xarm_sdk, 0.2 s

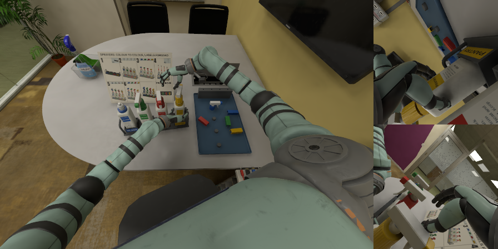R 567 -158 252, 13 41 -91, 28 86 42, 45, tips 14 11 105, 20 69 106, 5 69 105. L 506 -182 125, 83 -50 -25, 52 85 0, 50, tips 12 -7 105, 17 -70 105, 3 -70 105. Base. Head -24 53. Camera 104 -31 649, 49 -24 -84, -40 -92 3
right.set_servo_cartesian([567.2, -157.5, 251.9, 154.9, -0.3, 162.1])
right.set_gripper_position(471)
right.move_thumb(14.4, 11.4, 104.8)
right.move_index(20.1, 68.5, 105.6)
right.move_middle(5.5, 68.7, 105.2)
left.set_servo_cartesian([505.6, -182.5, 124.8, 179.9, 75.8, 148.6])
left.set_gripper_position(529)
left.move_thumb(12.4, -7.4, 104.7)
left.move_index(17.1, -70.3, 105.3)
left.move_middle(2.9, -70.1, 105.4)
base.move(0.0, 0.0, 0.0)
head.move(-23.7, 52.6)

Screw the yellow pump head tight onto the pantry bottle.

right.set_servo_cartesian([555.0, -192.9, 251.7, 154.9, -0.1, 161.9])
right.set_gripper_position(484)
right.move_thumb(12.7, 10.7, 104.8)
right.move_index(20.1, 68.7, 105.6)
left.set_servo_cartesian([505.0, -182.1, 123.4, 179.8, 75.6, 148.6])
left.set_gripper_position(372)
left.move_thumb(17.8, -44.8, 95.6)
left.move_index(16.9, -46.3, 100.6)
left.move_middle(3.4, -58.6, 103.6)
base.move(0.1, -0.1, 0.0)
